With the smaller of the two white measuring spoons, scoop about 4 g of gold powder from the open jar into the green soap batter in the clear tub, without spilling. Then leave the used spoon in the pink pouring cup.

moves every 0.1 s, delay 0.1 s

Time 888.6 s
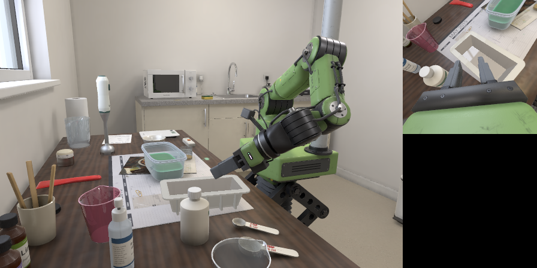C512 R514559412425556534542500591038e582489432

R541520474501493501500
R541520474501493501500
R536523478500494500500
R527526484500495500500e514537496
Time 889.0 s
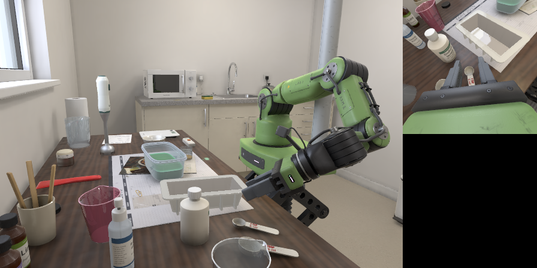C512 R532568401421555527532500595038e595503431

R515525491e505533496
R505519498e500522497
R501510501
R500503501
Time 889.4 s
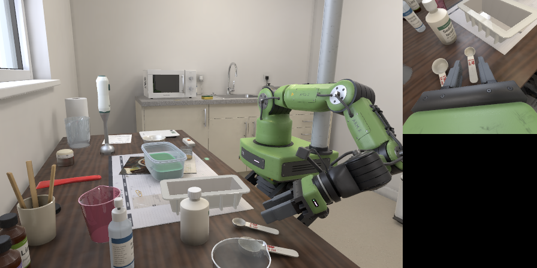C512 R537577397420554525529500596038e596512430

hold
hold
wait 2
R499499502
hold
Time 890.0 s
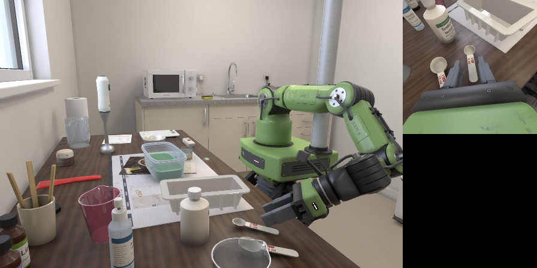C512 R537578397420555524529500596038e596513430

hold
R501503502500499500497
R502508502
R502510502500499500500
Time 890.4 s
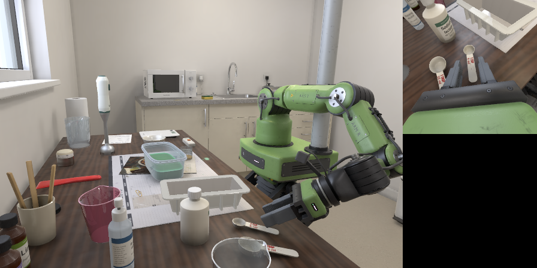C512 R537579397420555524528500596037e596513430

R502509502
R501508502
R500506502
R500504501
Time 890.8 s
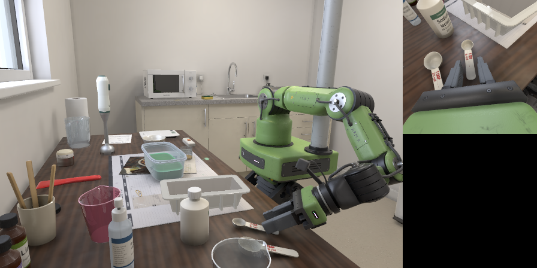C512 R538584398420555523528500596035e596516429

R500503501
hold
hold
R500499502500500500476
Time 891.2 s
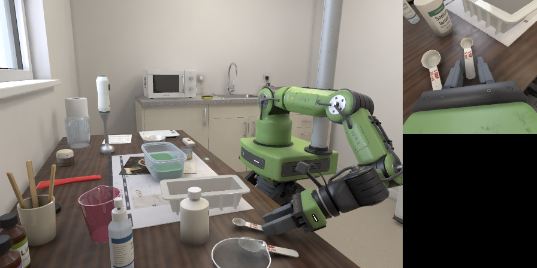C512 R538585398420555523528500596035e596518429

hold
hold
hold
hold
hold
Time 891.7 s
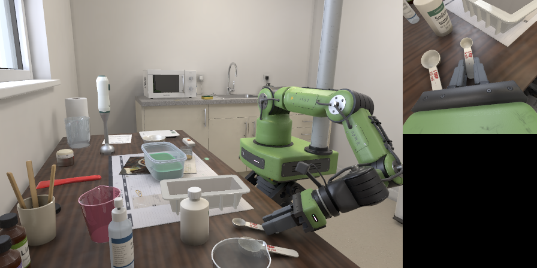C512 R538585398420555524528500596021e596518429

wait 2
R499492501
R499483501
R499470501
R497460503499500500500
R485457508497501498500
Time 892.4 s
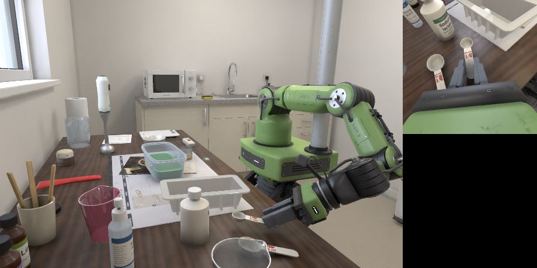C512 R538579398420555523528500596021e596512430

R470461513496503495500
R454470518495505492500
R445478522493506490500
R442482523492505490500
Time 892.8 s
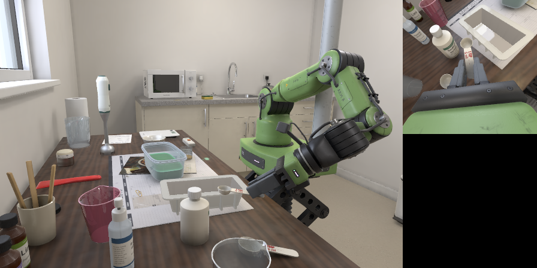C512 R523562403426563523532503595021e579485434

R442481523492505490500
R443481523493506489500
R443481524493506489500
R445481527492506489500
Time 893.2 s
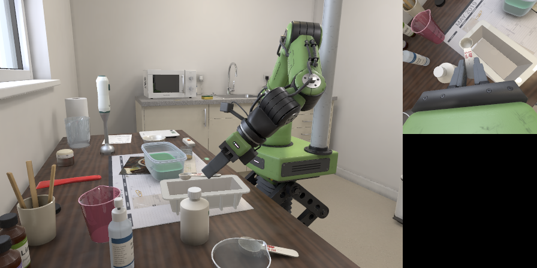C512 R501556411437574522540507591021e562473440

R450481533491506489500
R458483543491506489500
R467485552490506488500
R477487559490507488500
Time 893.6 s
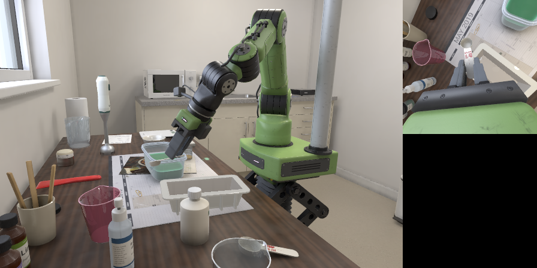C512 R477548428454587516551511585021e541460459

R485489563491507488500
R490491564492506488500
R491491564491506487500
R491491565491507487500
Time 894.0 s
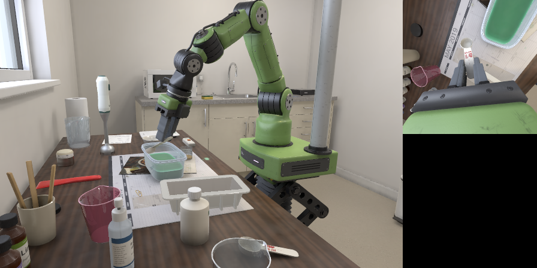C512 R471544451469595509560512579021e536453474

R490490565491507488500
R491491564491507488500
R493492564492506488500
R500497560492506489500
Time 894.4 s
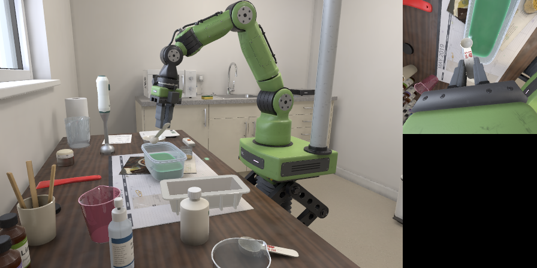C512 R467541478488599498569510571021e530451491

R508502555492506490500
R518509549493505491500
R524513544494505491500
R527515539494505492500
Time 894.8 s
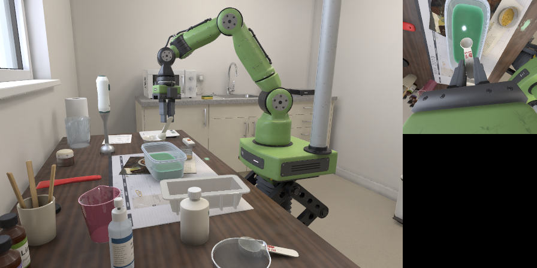C512 R469542502503599487576506564021e524453505

R528516538495504492500e497505526
R528516537495504492500e496506525
R526514534495504493500
R519510525496503495500
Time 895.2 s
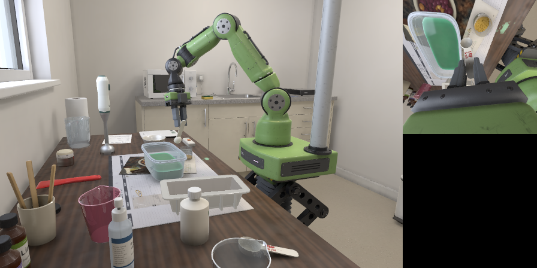C512 R482550520514596477581502558021e522456518

R512506516498501497500
R506502508
R503500502
hold
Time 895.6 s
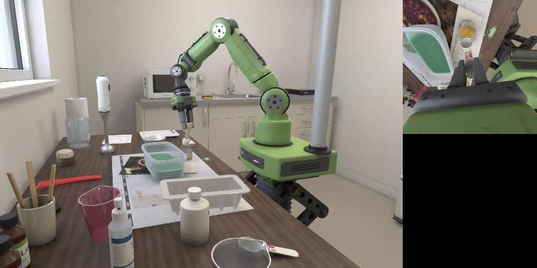C512 R486552526518595474582500557021e521457521

hold
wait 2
R501499500
R502499499
hold
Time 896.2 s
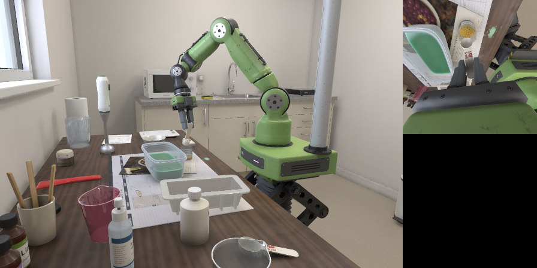C512 R486552526518595474582500557021e521457521

hold
hold
R498503503493501495500
R497507506487501491500
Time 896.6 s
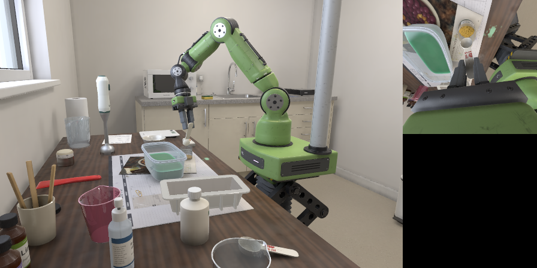C512 R486553526520594471583500557021e519459523

R496513509483500489500
R496516508482500489500
R497517508484500489500
R497517507486500491500
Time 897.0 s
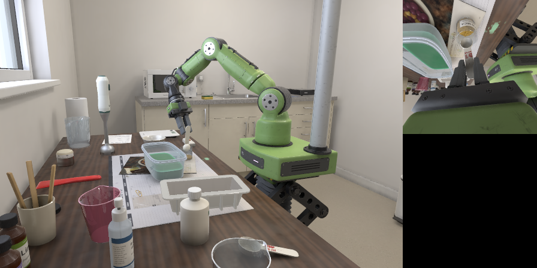C512 R484558529533582453582499557021e513472539

R498515505490500494500
R500512502494501497500
R501508500
R501506499
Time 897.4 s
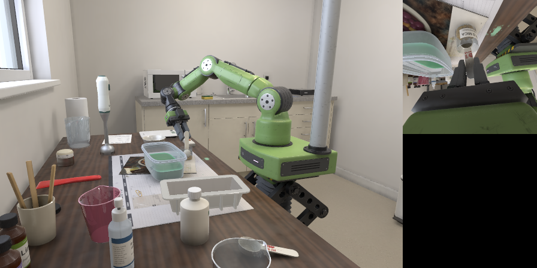C512 R483565531539572442583500556021e511490554

R501504499
R501503500
R501501500
hold
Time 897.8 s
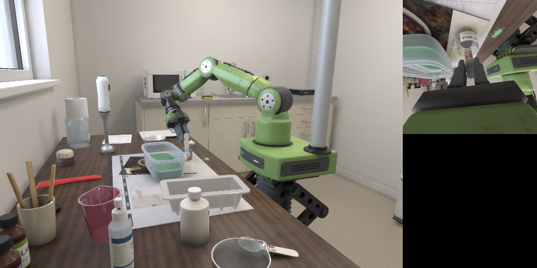C512 R483566531539572442583500556021e511491554

hold
R501499500
R501497500
R500497501
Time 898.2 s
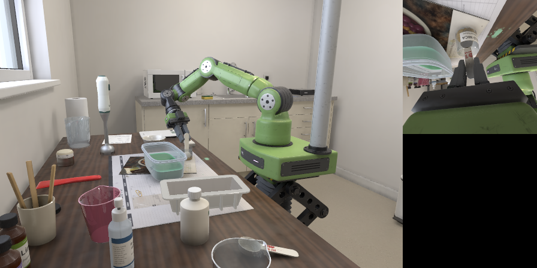C512 R483566531539572442583500556021e511491554

R499498503
R497499505
R496499506
R497499506
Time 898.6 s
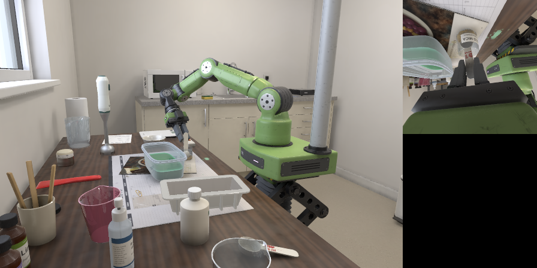C512 R482566533539572442583500556021e511492555

R498499505
R498498503502500501500
R500498501505500503500
R503498496510499507500
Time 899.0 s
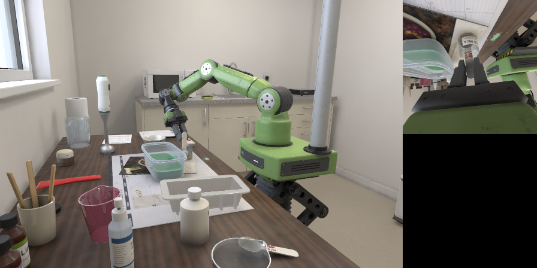C512 R480566535538573444583500556021e511494556

R506498492514499509500
R506498491516500511500
R506499492516501511500
R507499492517500511500
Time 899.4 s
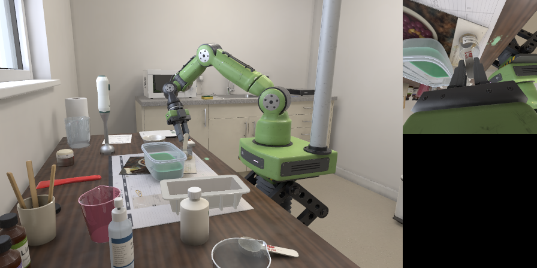C512 R482566531527587460582500557021e508478538

R508501492518500512500
R508503492518500512500
R507504492518500512500
R506504492517500511500
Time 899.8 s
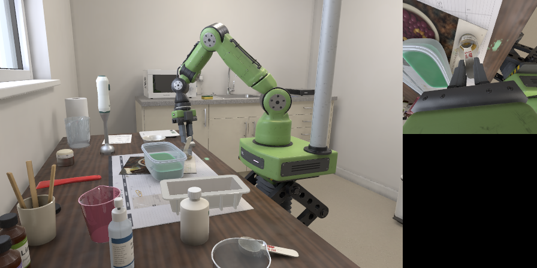C512 R485567528511598483583501556021e512463515

R506503493516500510500
R505500494513500508500
R504496496510500506500
R504491497508500505500
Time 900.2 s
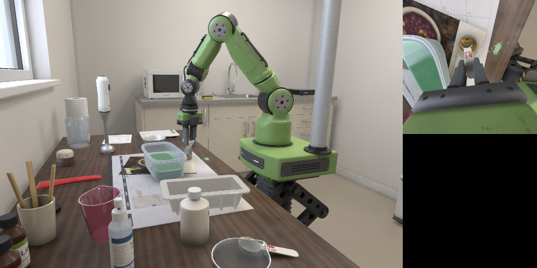C512 R487568525496600506582500557021e519456500

R503487497508500505500
R504484496509500506500
R504484495511500508500
R505486494514500510500
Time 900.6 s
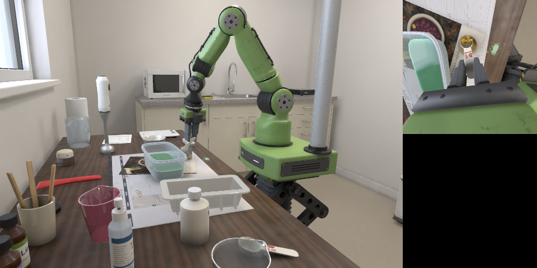C512 R489562523486597519582500557021e529451494

R504489495515500510500
R502493497510500506500
R501497499504500502500
hold
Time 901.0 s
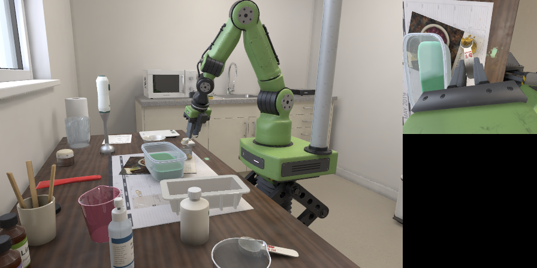C512 R490559521477591533582500557021e533450488

hold
hold
hold
hold
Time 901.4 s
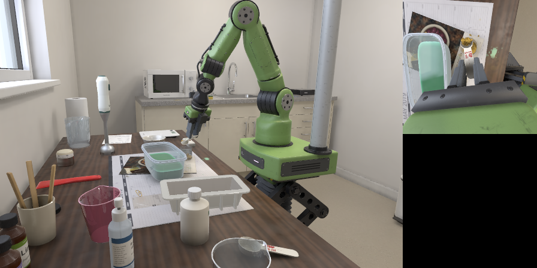C512 R490559521477592533582500557021e533450488

hold
R498494498500502500500
R494488494500505501500
R485483486500509501500
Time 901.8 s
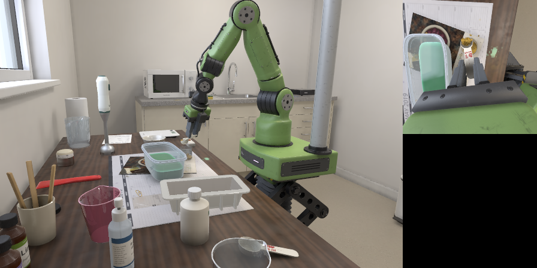C512 R488557520478591534584500554021e535449487

R476482478501514500500
R467488470501518500500
R463495465500520500500
R463496469493520499500
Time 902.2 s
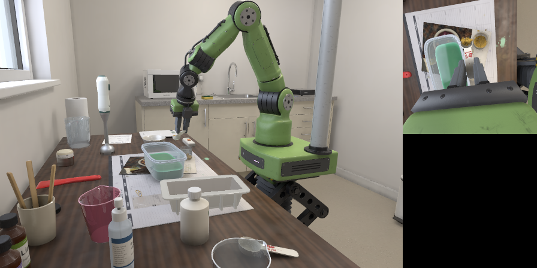C512 R475552508487591539595500531021e530454479

R467494476485519499500
R475491489476515499500
R483489499471512499500
R487488504468511499500
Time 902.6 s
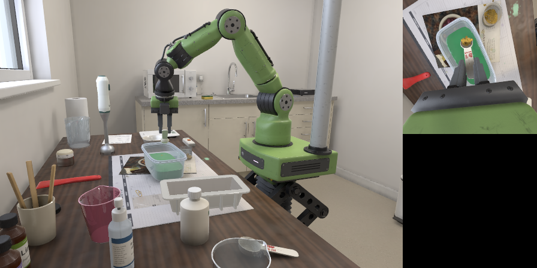C512 R464549501497599513600502508021e521457490

R488489505467510499500
R490492507467509499500
R493494510466507500500
R496496513465504502500
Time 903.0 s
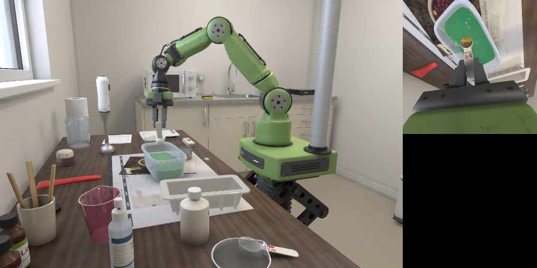C512 R459546503498594467600500494021e515461516

R500498516465502503500
R502500518465501503500
R503502518464501504500
R503505517464501504500
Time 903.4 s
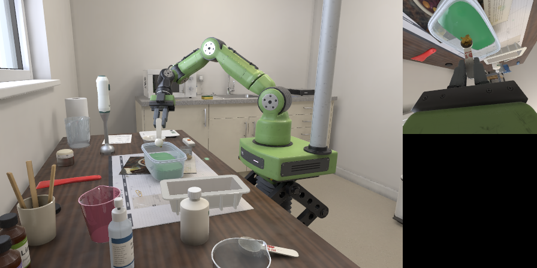C512 R459547510495567426600499492021e512479547

R503506516465500504500e511589567
R502507514468500504500e519592553
R502506512473501504500
R502504508481501503500
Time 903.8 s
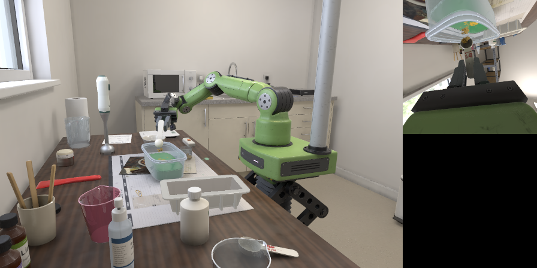C512 R460551516492528404600500492021e518516568

R501502504489501502500
R501500501494500501500
R502499500498500500500
hold
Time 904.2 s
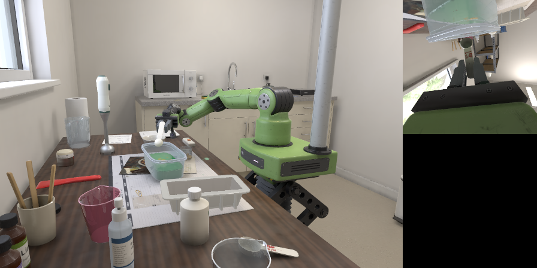C512 R460552518491517402600500491021e519527570

hold
R502496498503501500500
R504492498506503499500
R508486498512507498500e506428498
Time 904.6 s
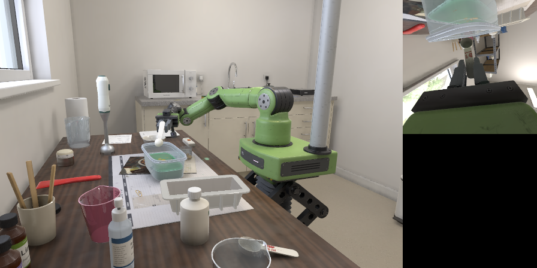C512 R460551517490520402599500490021e519524570

R512482499518510496500e512404488
R516481502524513494500
R519483505526515492500
R522487509526516490500
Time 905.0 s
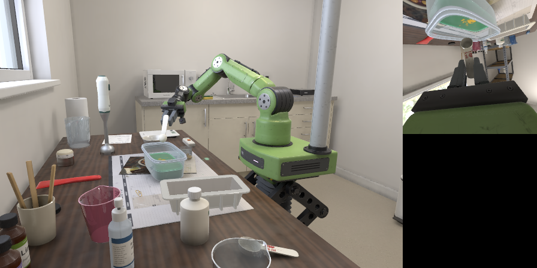C512 R465544518477547415596498473021e524488565

R524491512526516488500
R524494513525516488500
R522497513524517487500
R518504512522519487500
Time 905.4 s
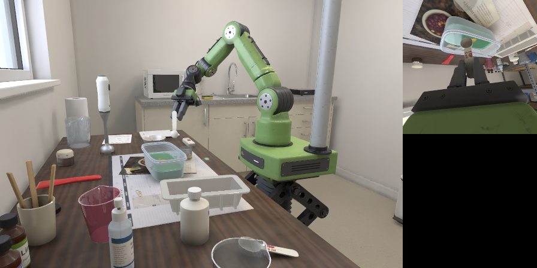C512 R474541523470578445586497449021e534457543

R513511510519521487500
R507519507514521489500
R502523505510520491500
R500519503506515494500
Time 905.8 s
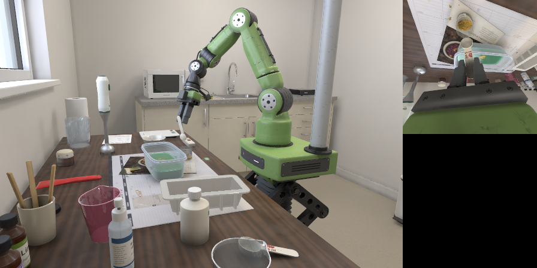C512 R479548527473593475567499425021e539448527

R500511501503510497500
R501504500501505499500
R501500500
hold
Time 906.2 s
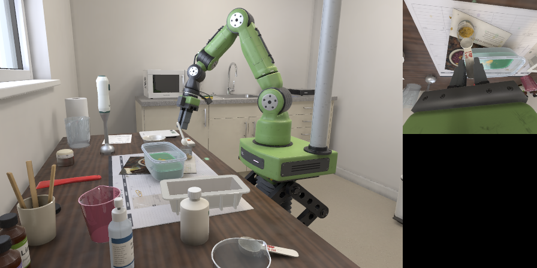C512 R479552527474595482556500417021e536449525

hold
R503503502496500506500
R507508504491500513500
R509512506488500516500
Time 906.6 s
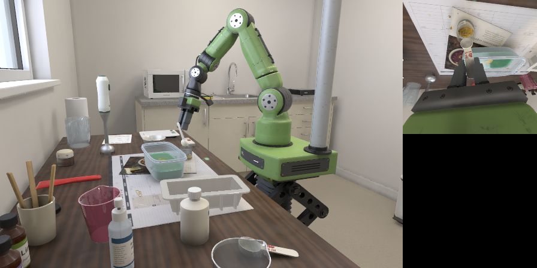C512 R479554528469593479556500417021e536449526

R509514506488500517500
R508516505489500516500
R507517505491500514500
R505514503494500510500
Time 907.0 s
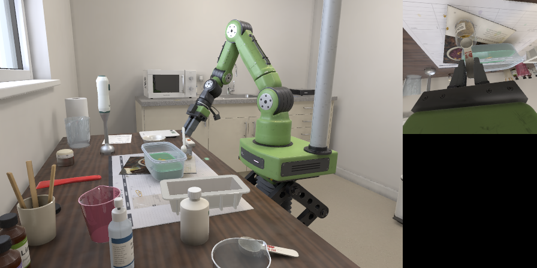C512 R483560530449578464557499418021e537456542

R503511502496500506500
R502508500498500503500
R501505500
R502503501
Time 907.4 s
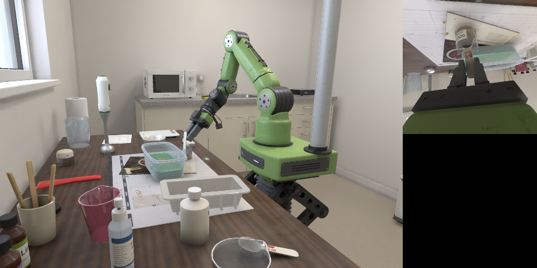C512 R484565531443572460557500418021e536464553

R504501502
R506499503
R507499504
R507499504
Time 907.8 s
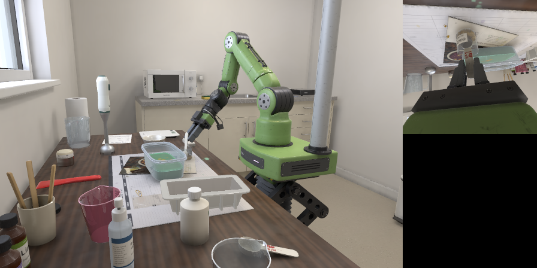C512 R485566532443572461557500418021e537465554

R507499504
R504498502502500498500
R502498500504500494500
R498499497507500490500
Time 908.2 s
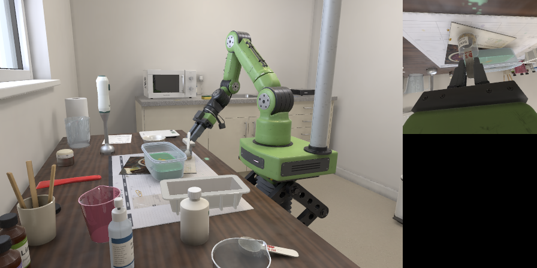C512 R487566533444574462557500418021e538464554

R494499495509500486500
R492499494510500484500
R492500494511500484500
R491501494512500484500
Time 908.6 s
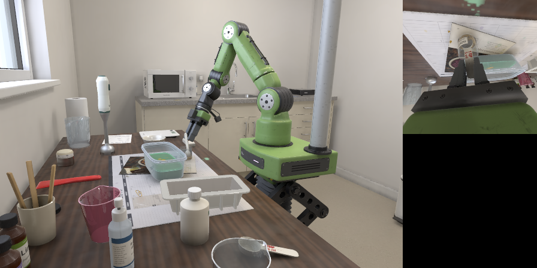C512 R485566531461588472557499418021e533457541

R491501494512500483500
R491503494512500483500
R491504495512500483500
R492504495512500483500e477510481
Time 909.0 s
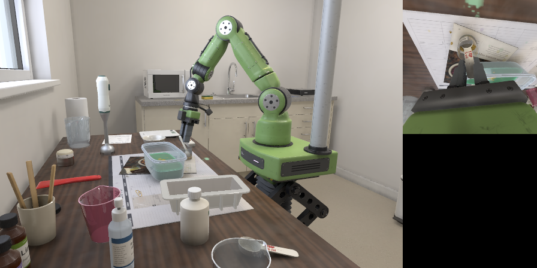C512 R480567529487599491557500418021e524456525

R493503495511500485500
R495501496508500488500
R497496497506500491500
R498491498506500492500
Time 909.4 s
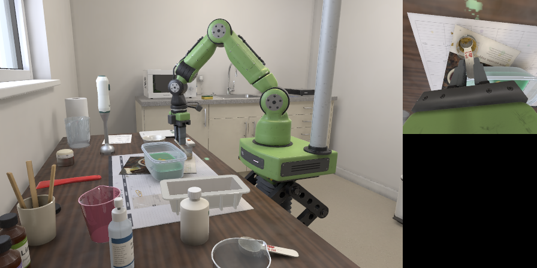C512 R477568527506600504556500417021e516460518

R498487498506500492500
R496485497506500491500
R495484497507500489500
R495486497509500486500
